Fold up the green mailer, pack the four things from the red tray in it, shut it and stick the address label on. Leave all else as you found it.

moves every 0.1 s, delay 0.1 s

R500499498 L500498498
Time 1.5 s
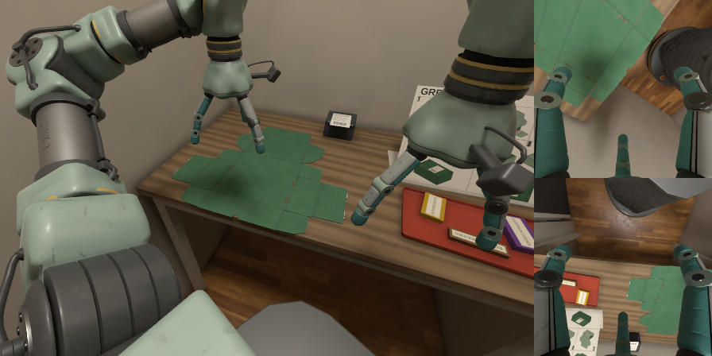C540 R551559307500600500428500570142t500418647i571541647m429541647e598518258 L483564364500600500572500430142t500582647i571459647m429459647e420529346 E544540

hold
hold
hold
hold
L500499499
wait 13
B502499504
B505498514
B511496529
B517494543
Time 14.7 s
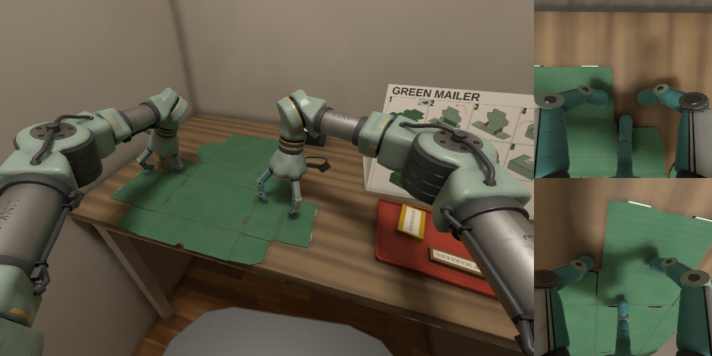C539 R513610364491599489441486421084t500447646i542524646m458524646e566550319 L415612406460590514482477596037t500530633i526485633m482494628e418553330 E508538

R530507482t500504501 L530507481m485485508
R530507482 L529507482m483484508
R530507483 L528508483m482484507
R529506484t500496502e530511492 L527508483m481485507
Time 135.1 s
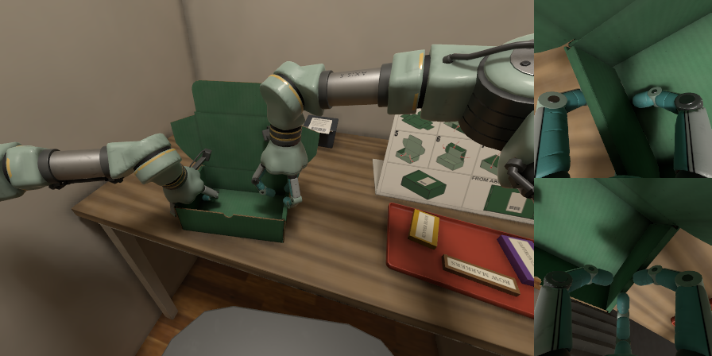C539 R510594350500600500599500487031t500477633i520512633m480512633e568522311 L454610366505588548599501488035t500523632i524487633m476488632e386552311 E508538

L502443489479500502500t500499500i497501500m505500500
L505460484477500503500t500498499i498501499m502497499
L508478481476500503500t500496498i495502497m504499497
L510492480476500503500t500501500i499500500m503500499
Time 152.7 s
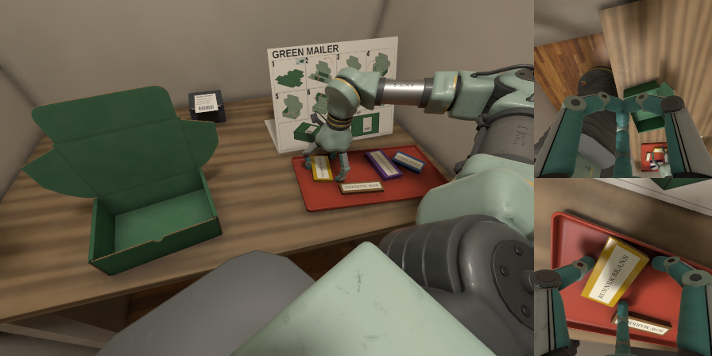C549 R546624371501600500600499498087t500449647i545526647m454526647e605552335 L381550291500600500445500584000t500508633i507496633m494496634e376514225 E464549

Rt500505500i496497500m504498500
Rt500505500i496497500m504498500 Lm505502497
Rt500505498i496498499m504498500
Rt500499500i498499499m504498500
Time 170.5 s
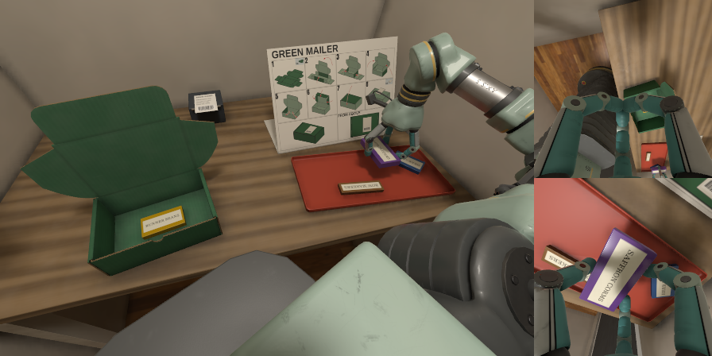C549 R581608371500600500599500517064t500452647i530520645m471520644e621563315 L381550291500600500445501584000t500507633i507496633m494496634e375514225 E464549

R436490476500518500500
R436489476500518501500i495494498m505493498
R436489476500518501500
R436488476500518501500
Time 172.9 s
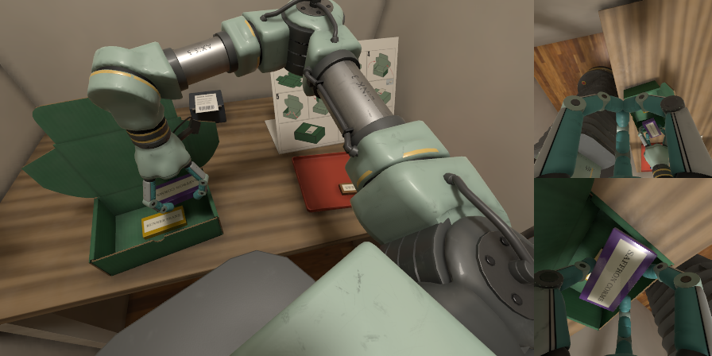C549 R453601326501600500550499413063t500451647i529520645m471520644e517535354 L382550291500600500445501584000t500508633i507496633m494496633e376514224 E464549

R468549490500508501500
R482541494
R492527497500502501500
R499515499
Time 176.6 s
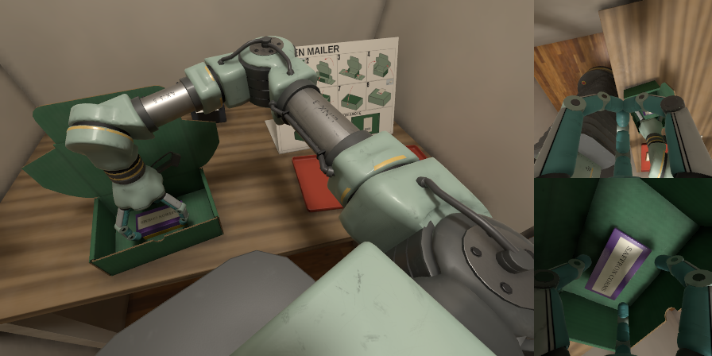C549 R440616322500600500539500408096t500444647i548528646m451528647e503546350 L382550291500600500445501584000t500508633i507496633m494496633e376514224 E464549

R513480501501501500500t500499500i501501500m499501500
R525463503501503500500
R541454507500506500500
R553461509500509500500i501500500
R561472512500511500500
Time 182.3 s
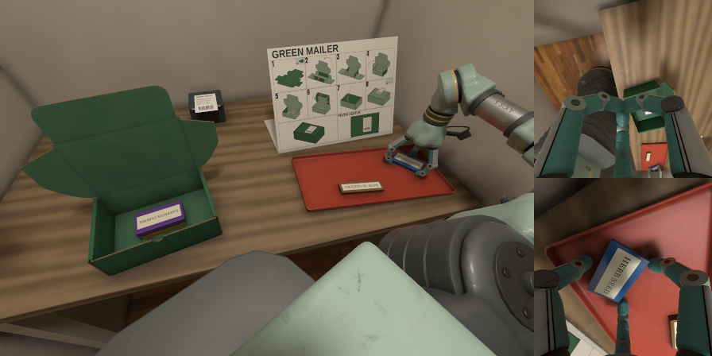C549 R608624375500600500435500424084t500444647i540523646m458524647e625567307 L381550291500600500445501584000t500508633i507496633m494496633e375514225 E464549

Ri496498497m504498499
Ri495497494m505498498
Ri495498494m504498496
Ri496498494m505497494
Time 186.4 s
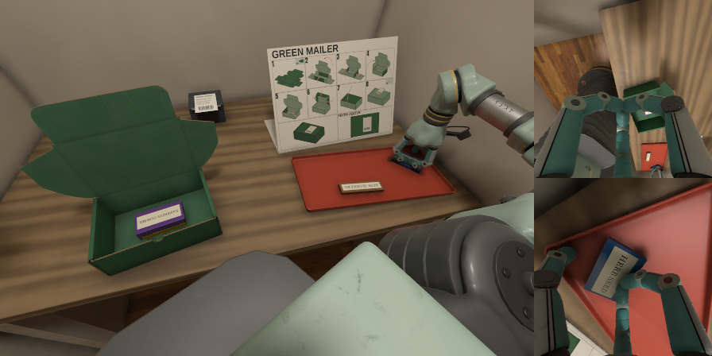C549 R608624375500600500435500424044t500424646i507501634m494502634e625567307 L381550291500600500445501584000t500508633i507496633m494496633e375514225 E464549

R500495499
R500488499
R500475499
R499459498
R499457498
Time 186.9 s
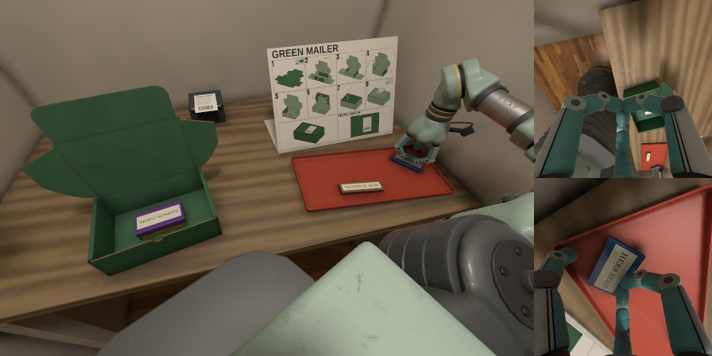C549 R608620375500600500435500424043t500425646i507501634m494502634e625566307 L381550291500600500445501584000t500508633i507496633m494496633e375514225 E464549

R499469498t500496501m502499498
Rt500500502i494499496m505498496
Rt500506503i491497493m508496493
Rt500509502i490496492m510495492
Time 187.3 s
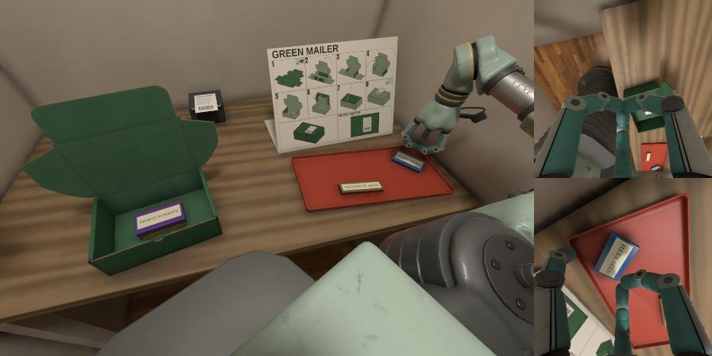C549 R608611375500600500435500424043t500424648i507501633m494502633e625562307 L381550291500600500445501584000t500508633i507496633m494496633e375514225 E464549

R500498499t500507502m509496493
hold
Ri491500494
Ri491500494
hold
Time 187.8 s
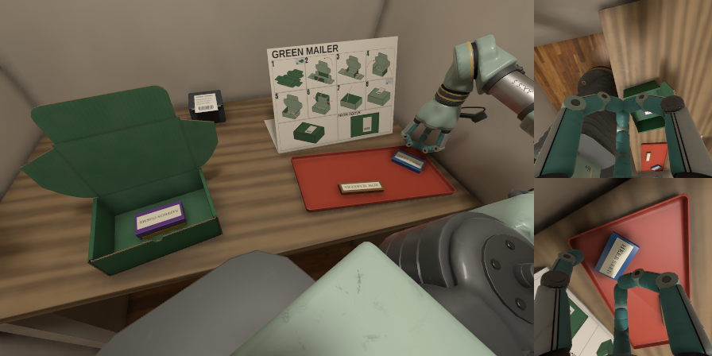C549 R608610375500600500435500424038t500432650i507497631m494499632e625562308 L381550291500600500445501584000t500508633i507496633m494497633e375514225 E464549

hold
hold
hold
Ri492500494m508498494
hold
hold
hold
hold
Lm505503497
hold
Lm504503497
hold
Ri492500495
hold
hold
Rm507498495
Lm504502497
Ri493500495
hold
hold
Rm507499495
hold
hold
Rm506499495
hold
hold
hold
hold
hold
hold
hold
hold
hold
hold
Ri494501496 Lm503502497
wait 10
Rm506499496
Ri494500496
Lt500498498
hold
hold
Rm505499496
hold
hold
hold
hold
Lt500497499
hold
hold
hold
Lm504502497
hold
hold
hold
hold
hold
hold
hold
hold
R501495500t500493496i515512502m485510502
R503492502t500511497i534520514m467520514
Rt500510498i541525516m458525516
Ri530520511m469520511
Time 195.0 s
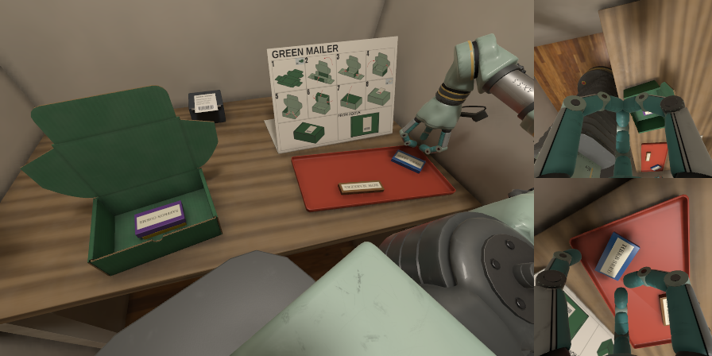C549 R608610376500600500435500424056t500432648i518506635m482507635e625562308 L381550291500600500445501584000t500508633i507496633m494496633e375514225 E464549

R500497499t500503499i518514504m481513504
Rm492506501
Rt500502498
Rt500500499i501502500m500501500
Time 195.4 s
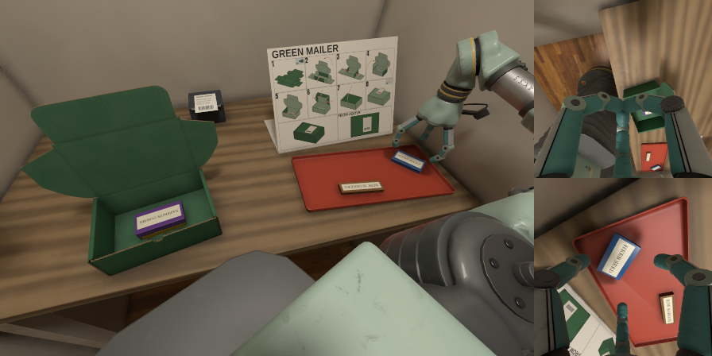C549 R609609376500600500435500424099t500442647i550527647m449528647e625561308 L381550291500600500445501584000t500508633i507496633m494496633e375514225 E464549

hold
Ri499501500
hold
Ri499500500m501500500
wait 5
R499497498
hold
hold
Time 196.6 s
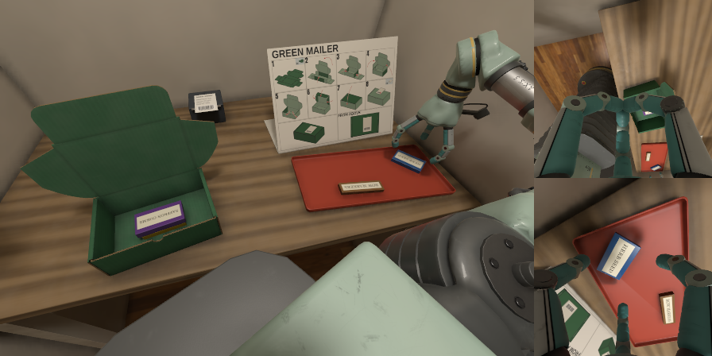C549 R608609376500600500435500424100t500442646i550529647m450529647e625561308 L381550291500600500445501584000t500508633i507496633m494496633e375514225 E464549

hold
R500509498e499508500
R501519499e499509500
R501527499
R501529500
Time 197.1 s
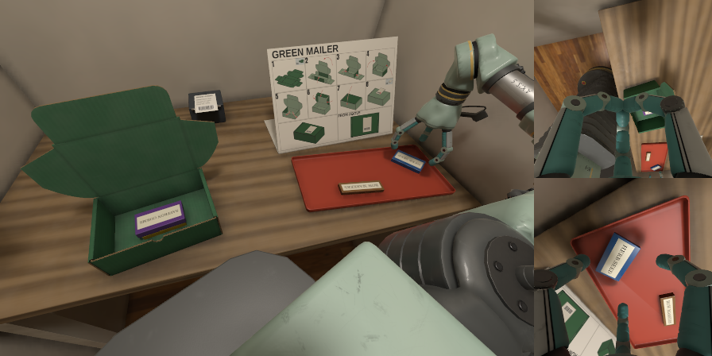C549 R609611376500600500435500424100t500442646i550529647m450529647e625563308 L381550291500600500445501584000t500508633i507496633m494496633e375514225 E464549

R500525499
R500521499
R500517499
R500515499
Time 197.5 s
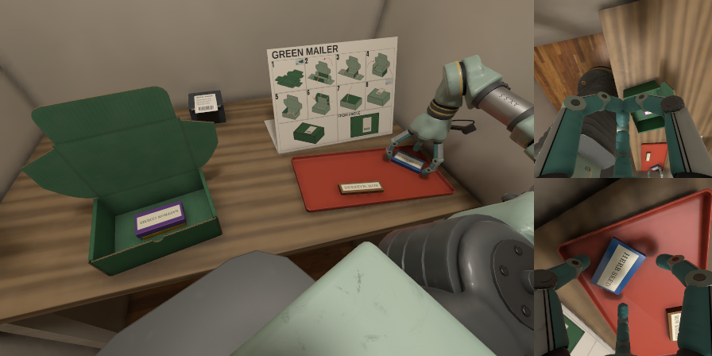C549 R609621376500600500435500424100t500442646i550529647m450529647e625565307 L381550291500600500445501584000t500508633i507496633m494496633e375514225 E464549

R500510499
hold
hold
R500501498500500500500t500504500i496498500m504498500
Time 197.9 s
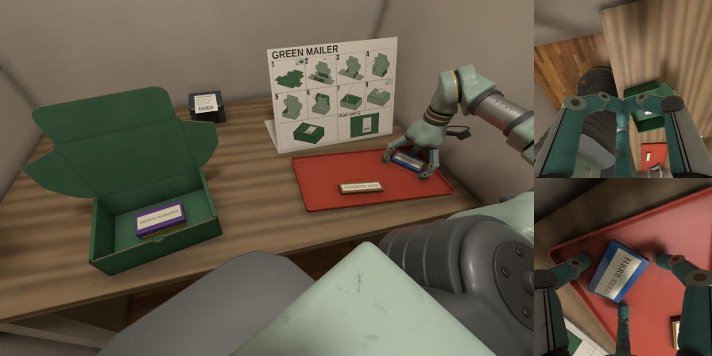C549 R609625376500600500435500424100t500442646i550529646m450529647e625566308 L381550291500600500445500584000t500508633i507496633m494496633e375514225 E464549

Rt500505500i495498500m504497500
Rm505497500
Ri495497500m505497500
Rt500501500i495497500m505497500
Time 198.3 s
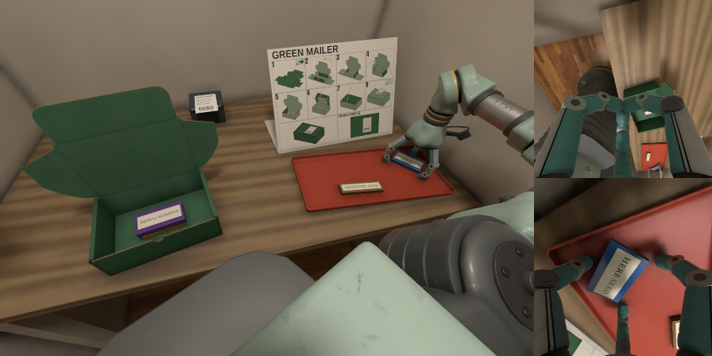C549 R609625376499600500435499424093t500447646i548528646m452527646e625566308 L381550291500600500445501584000t500508633i507496633m494496633e375514225 E464549

Rt500501501i495497501m505497501
Rt500497501i495497501m505497501
Ri495497500m505497500
Rt500497500i495498500
Ri495498500m505498500
Ri495498501m505498501
hold
Ri495498500m504498500
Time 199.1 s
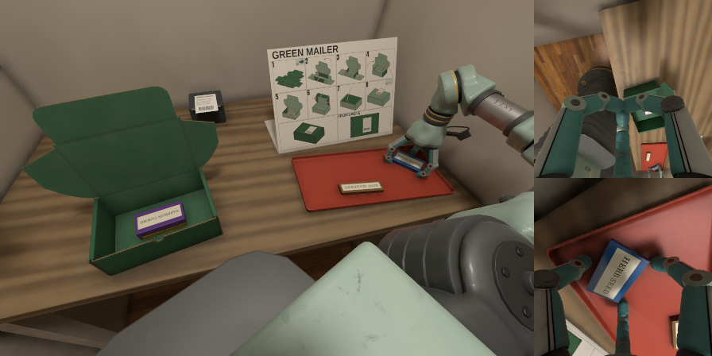C549 R609625376500600500435500424088t500444647i544525646m457525646e625566308 L381550291500600500445501584000t500508633i507496633m494496633e375514225 E464549

Ri496498500m504497499
Ri496498500m504497499
Ri496497500m504498498
R501501499i496497499m506497494
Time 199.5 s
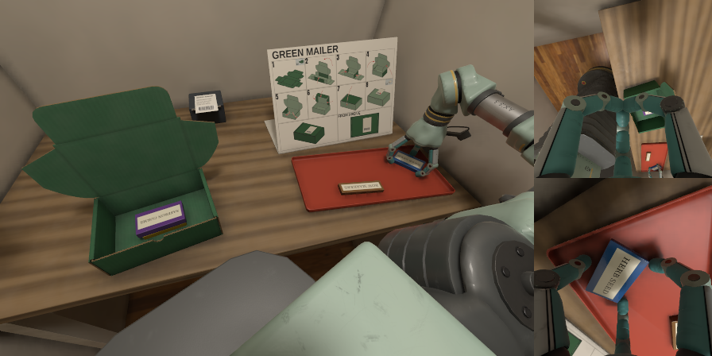C549 R609625376500600500435499424083t500444647i541524646m462522646e625566308 L381550291500600500445500584000t500508633i507496633m494496633e375514225 E464549

hold
Ri495497496m504498494
Ri494497494m504498494
Ri495497494m504498494
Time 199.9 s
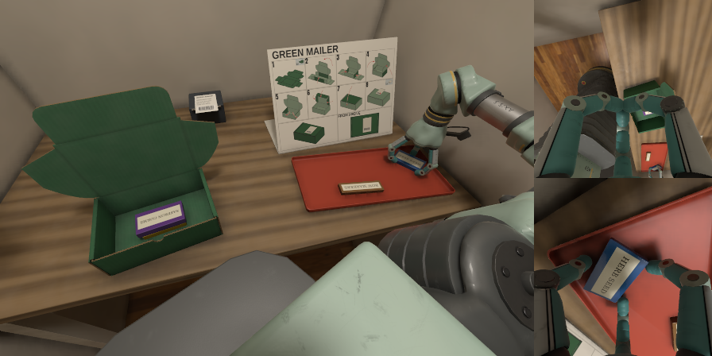C549 R609625376500600500435500424073t500445647i536521643m468519639e625566308 L381550291500600500445501584000t500508633i507496633m494496633e375514225 E464549

Ri496497494m504498495
Ri496497494m504497497
Ri496498494m504497498
Ri496498496
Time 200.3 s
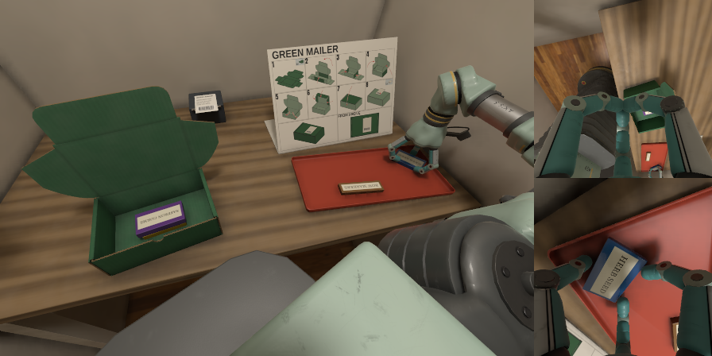C549 R609625376500600501435501424064t500445647i530517635m473516633e625566307 L381550291500600500445501584000t500508633i507496633m494496633e375514225 E464549

Ri496498498m505497500
Rt500498500i496498500
Rt500496500i496497500m504498500
Rt500493500i496497500m505498500
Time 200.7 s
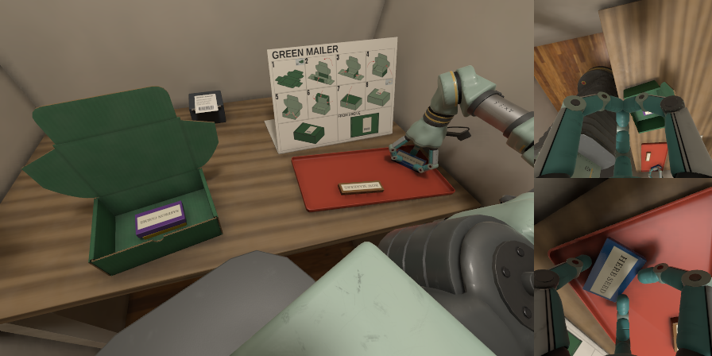C549 R609625376501600501435501424058t500444647i525514633m478513633e625566307 L381550291500600500445500584000t500508633i507496633m494496633e375514225 E464549

Rt500491500i495497500m505498500
Rt500491500i495498500m504497500
Rt500491500i495498500m504497500
Rt500492500i495498500m504497500
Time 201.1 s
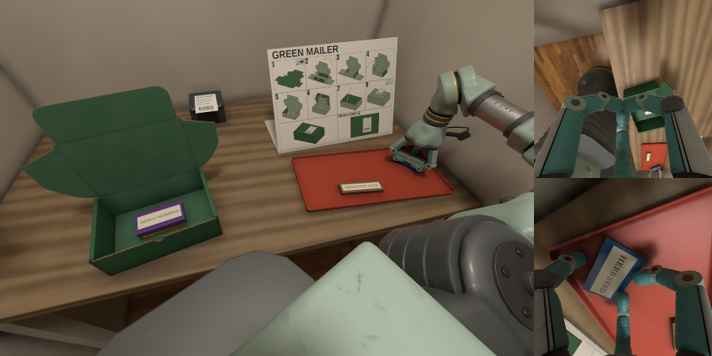C549 R609625376500600501435501424055t500436646i520511633m483510633e625566307 L381550291500600500445501584000t500508633i507496633m494496633e375514225 E464549

Rt500493500i496497500m505498500
Rt500494500i496497500m505498500
Ri496497500m505497500
Rt500497500i495497500m504497500
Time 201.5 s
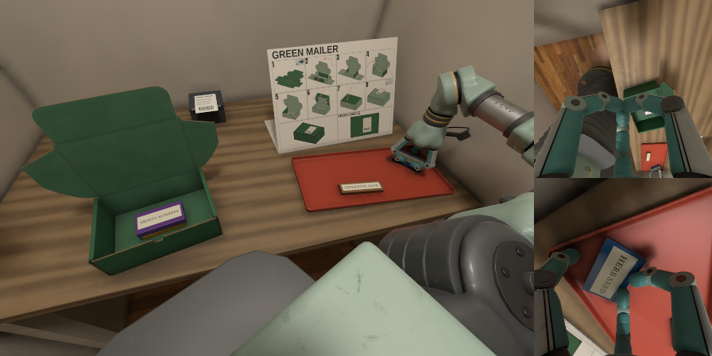C549 R609625376500600501435501424053t500427646i515508633m488507633e625566307 L381550291500600500445501584000t500508633i507496633m494496633e375514225 E464549

Rt500497500i495497500m504497500 Lt500497498
Ri495497500m505497500
Rt500497501i495497500m505497500
Rt500498500i495497499
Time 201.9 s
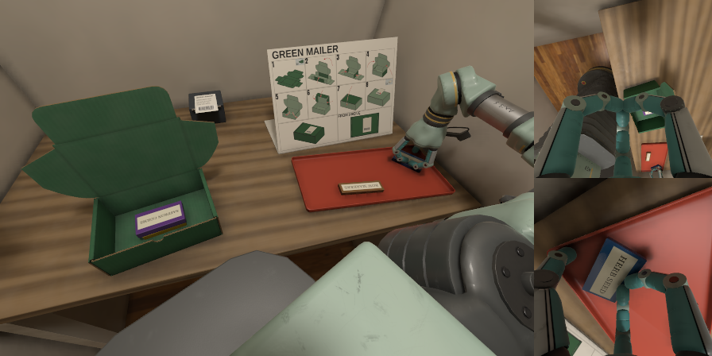C549 R609625376500600501435501424047t500424646i509505633m493504633e625566307 L381550291500600500445501584000t500508633i507496633m494496633e375514225 E464549

Rt500497500i495497499
Rt500503501i496499497m504498497
Rt500508502i494497494m507497494
Rt500512503i492496493m509496492
Rm509497493
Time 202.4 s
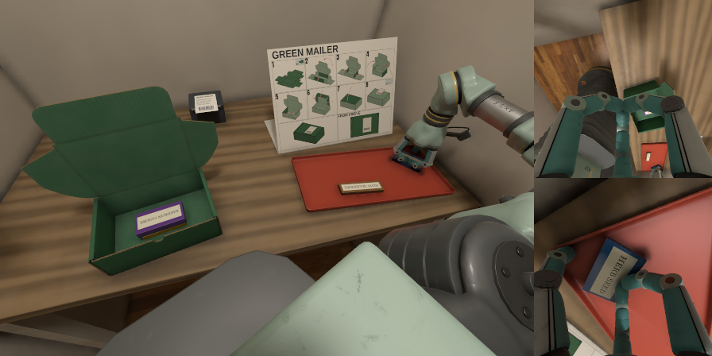C549 R609625376500600501435501424045t500422647i507503633m494501633e625566307 L381550291500600500445501584000t500508633i507496633m494496633e375514225 E464549

hold
Ri493499496m508499495
Ri494499496m507499495
hold
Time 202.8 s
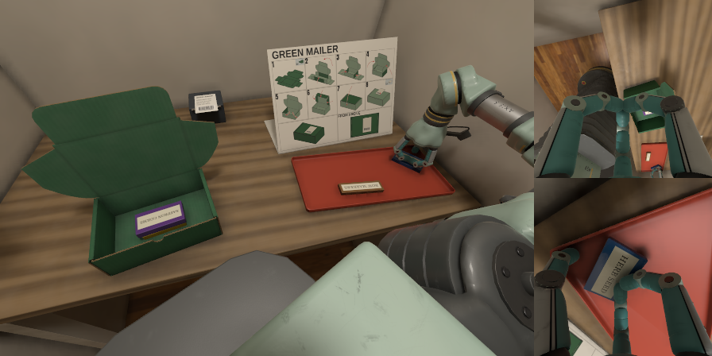C549 R609625377501600501435502424040t500427648i506500631m495499631e625566307 L381550291500600500445501584000t500508633i507496633m494496633e375514225 E464549

R499500497
R500494497i495499496m506499495
R500485497
R500468498e499493504
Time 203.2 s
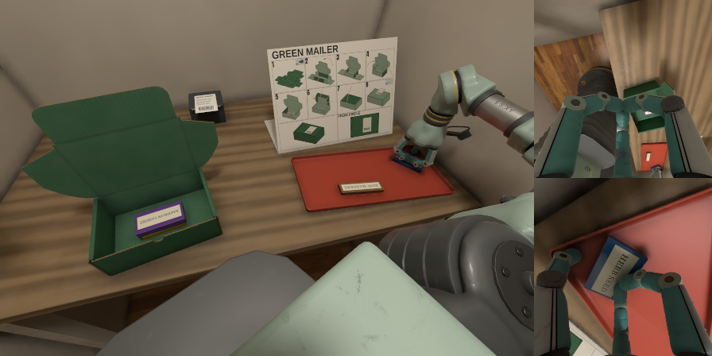C549 R609624376501600501435501424038t500431649i507500630m495498630e625566307 L381550291500600500445501584000t500508633i507496633m494496633e375514225 E464549

R499455499i495500497m505500496e498490507
R499461499i496500497
Rt500491497i500502503m498504503
Ri501502503
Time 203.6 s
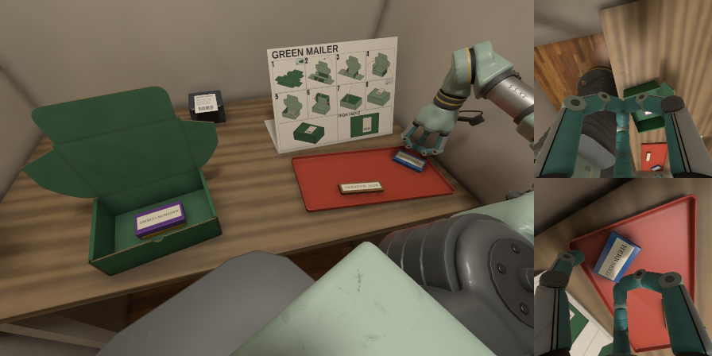C549 R609612376500600500435500424037t500433650i507500630m495498630e625564308 L381550291500600500445501584000t500508633i507496633m494496633e375514225 E464549

R500497499m498503502
Rt500497499
Ri499501500
Rt500498500m501500500
Rt500499502i498500498m502500498
Rt500504503i495498496m505498496
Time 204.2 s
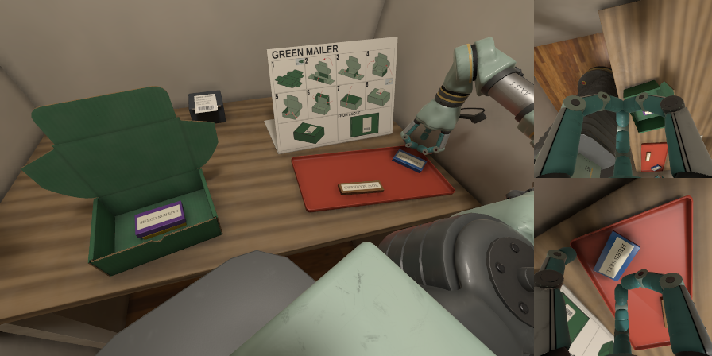C549 R609612376500600500435500424045t500423647i507502633m493502633e625563308 L381550291500600500445501584000t500508633i507496633m494496633e375514225 E464549

Rt500508503i493497494m508497494
hold
hold
hold
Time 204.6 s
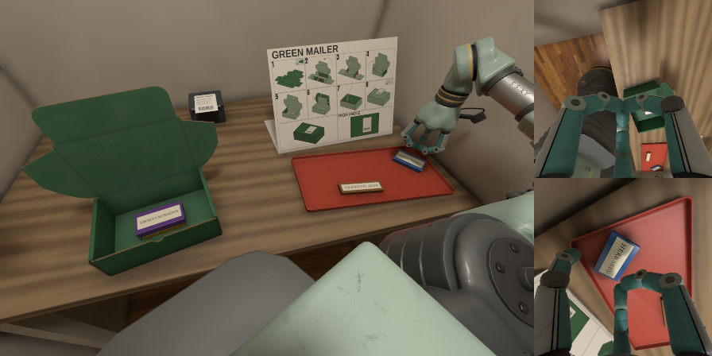C549 R609612376500600500435500424039t500430650i507501631m494499631e625563308 L381550291500600500445501584000t500508633i507496633m494496633e375514225 E464549

hold
hold
hold
hold
hold
Lm504503497
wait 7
Ri494499497m505500497
Rt500497500i504505507m494506508
Rt500493499i529519520m468521520
Rt500490497i556534517m450531519
Rt500491497i557533507m450531508
Ri535521498m466521498
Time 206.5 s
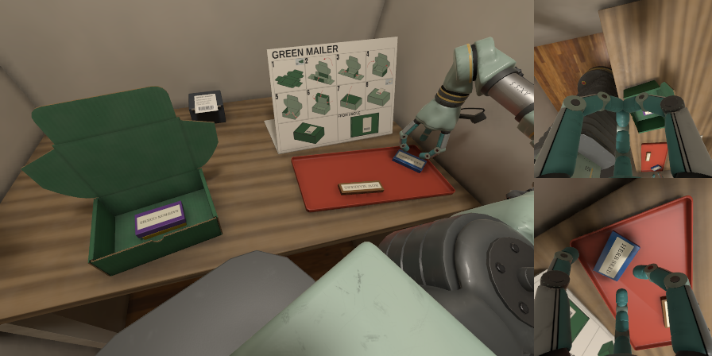C549 R609612376500600500435500424084t500424649i533518650m467517650e625563308 L381550291500600500445501584000t500508633i507496633m494496633e375514225 E464549

Ri518511495m478514495
Ri507505497m489507496
hold
R500499499t500506500i497498499m503499499
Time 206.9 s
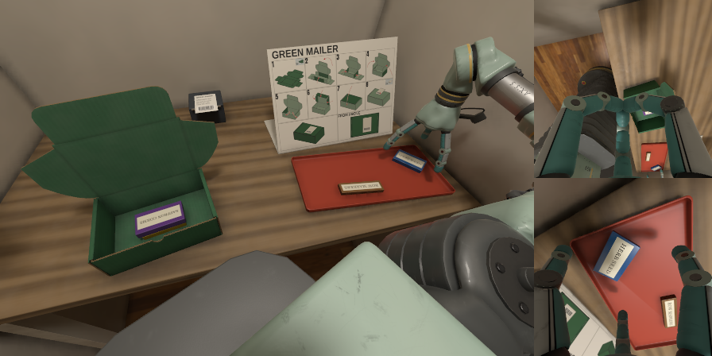C549 R609612376500600500435500424142t500418647i570540647m431540648e625563308 L381550291500600500445501584000t500508633i507496633m494496633e375514225 E464549

R500500499 Lm504502497
R500502499i496498500m504498500
R500503499t500503500i496498500m504498500
R501503498500501500500i496498500m504498500
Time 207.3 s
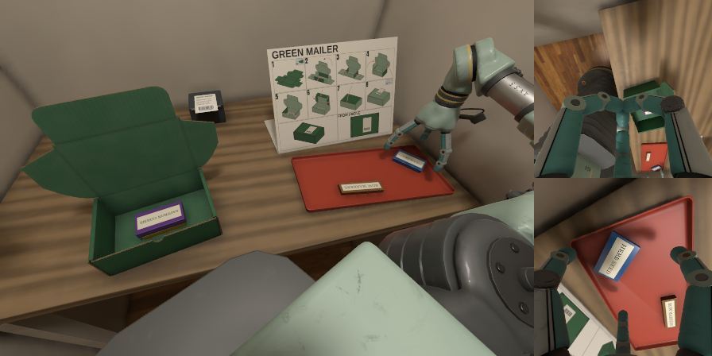C549 R609612376500600500435500424137t500424647i567538647m434538647e625563308 L381550291500600500445501584000t500508633i507496633m494496633e375514225 E464549

R501503498t500502500i496498500m503498500
R501502498t500508500i496498500m503498500
R500503499t500506500i496498500m503498500
R500503499t500507500i496498500m503498500
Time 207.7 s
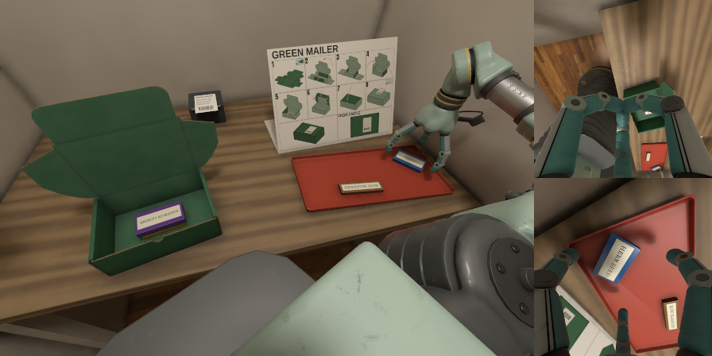C549 R609614376500600500434500425126t500429647i562536647m438536647e625564308 L381550291500600500445501584000t500508633i507496633m494496633e375514225 E464549

R500503499t500500499i496498499m503498499
R500503499t500506500i496498500m503498500
R500502499t500503500i496498500m504498500
R500502499t500507500i495497500m504498500
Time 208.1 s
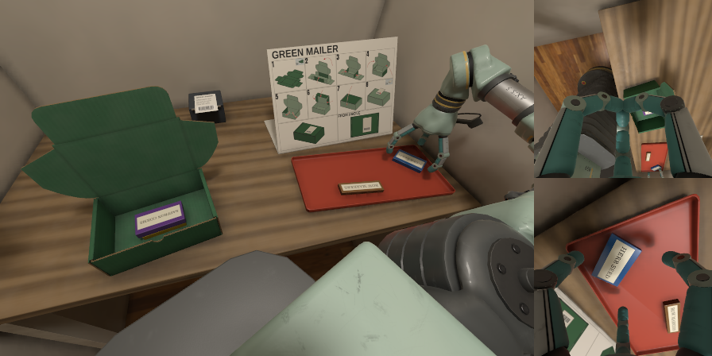C549 R609615376500600500434500425115t500435647i556533646m443533647e625564308 L381550291500600500445501584000t500508633i507496633m494496633e375514225 E464549

R501502499t500500499m504498500
R501503499t500506500i496497500m504498500
R500503499t500506500i495497500m504498500
R500503499t500502500m504498500
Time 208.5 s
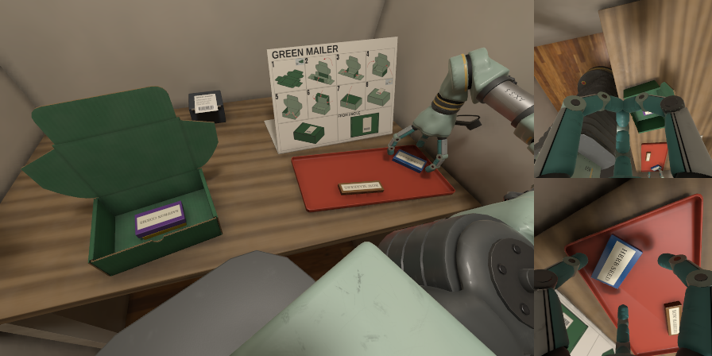C549 R610617376500600500434500425105t500440647i552530646m447531647e625564308 L381550291500600500445501584000t500508633i507496633m494496633e375514225 E464549

R500503499t500500499m504497500
R501503499t500501500
R500503499
R500504498i495497500m504498500
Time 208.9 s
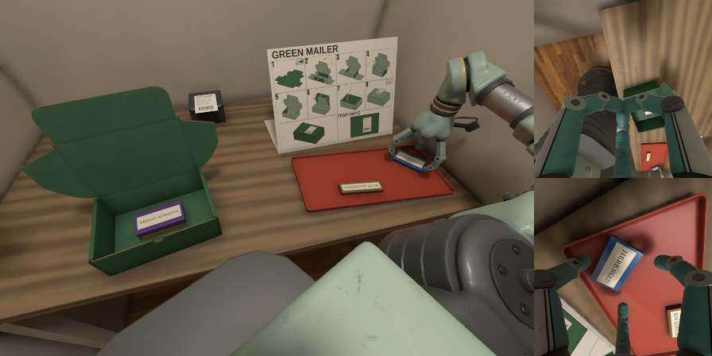C549 R610618376500600500434500425096t500443646i548528646m451528647e625565308 L381550291500600500445501584000t500508633i507496633m494496633e375514225 E464549

R500508498t500499500i499500500m501500500
R500511498t500501500i497498500m503498500
R500514499i502501500m499501500
R500512499
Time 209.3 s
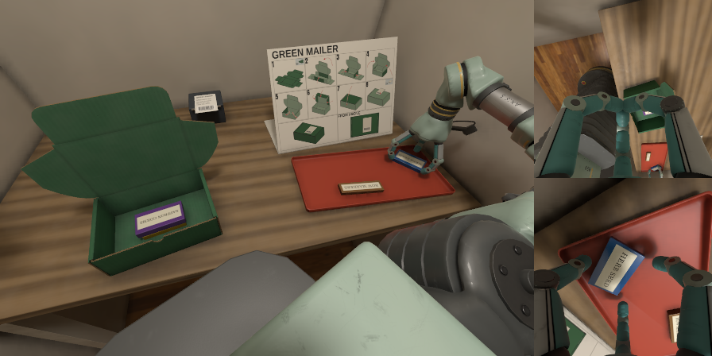C549 R610621376500600500434500425092t500444647i546527646m453527647e625565307 L381550291500600500445501584000t500508633i507496633m494496633e375514225 E464549

R500508499m499501500
hold
hold
Rt500505500i495497500m504497500
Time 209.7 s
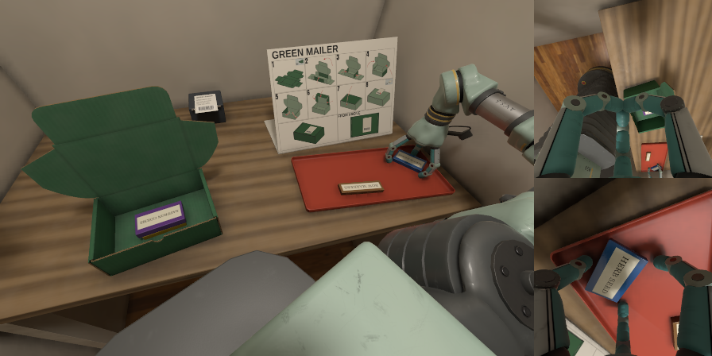C549 R610625376500600500434500425093t500445647i547527646m453527647e625566307 L381550291500600500445500584000t500508633i507496633m494496633e375514225 E464549

hold
hold
Rt500505500i495498500m505497500
Ri495498500
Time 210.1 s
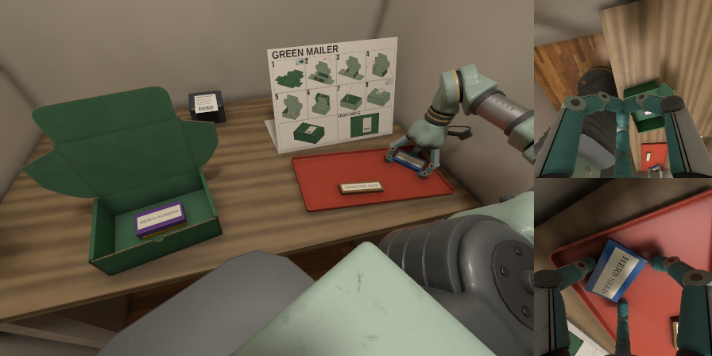C549 R610625376500600500434499425086t500450647i544525646m455526646e625566308 L381550291500600500445501584000t500508633i507496633m494496633e375514225 E464549

Rt500505500i495498500m505498500
Rt500505500i496497500m504498500
Rt500505500i496497501m504498501
Rt500500499i496497500m504497500
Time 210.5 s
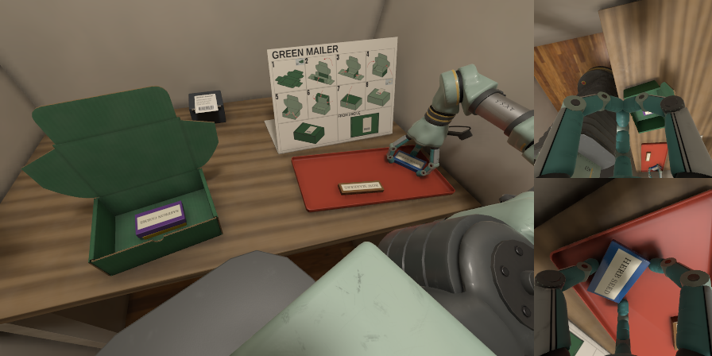C549 R610625377500600500434500425077t500455647i541524646m459524646e625566308 L381550291500600500445501584000t500508633i507496633m494496633e375514225 E464549

Ri500500501m504497500
Rm504497500
Ri501500500m504497500
Rt500503501i497498500m502498500
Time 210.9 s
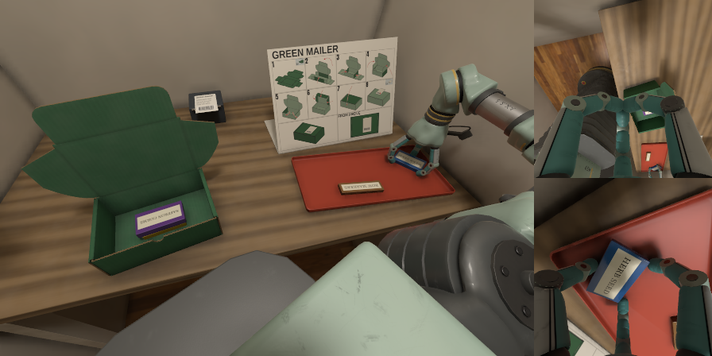C549 R610625377500600500434499425076t500453646i540523647m461522647e625566308 L381550291500600500445501584000t500508633i507496633m494496633e375514225 E464549

Rt500507500i492495499m506496499
Rt500509499i488493498m509494498
Ri490494498m509494498
Rt500510499i492493499m509493499
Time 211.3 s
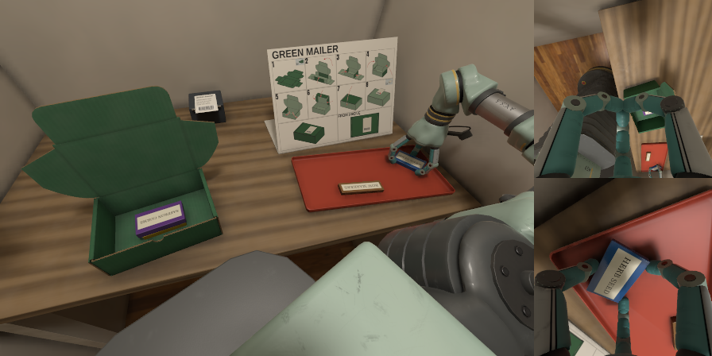C549 R610625377500600500434500425069t500455647i535522646m465522646e625566308 L381550291500600500445501584000t500508633i507496633m494496633e375514225 E464549

Ri495493499m506493499
Ri496493499m505493499
Rt500510498i497493499m504493499
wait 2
R501496499i498492499m503492499
R501493500e499502501
R502489500
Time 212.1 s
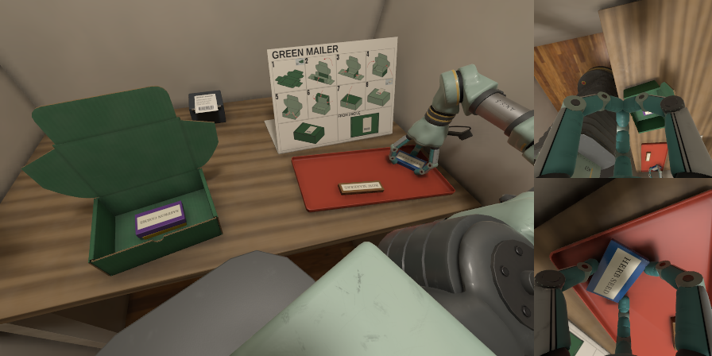C549 R610625376500600500434500425067t500455646i534521646m467521646e625566307 L381550291500600500445501584000t500508633i507496633m494496633e375514225 E464549

R501484500
R501470500i498493499m501492499
R500458499
R500463499
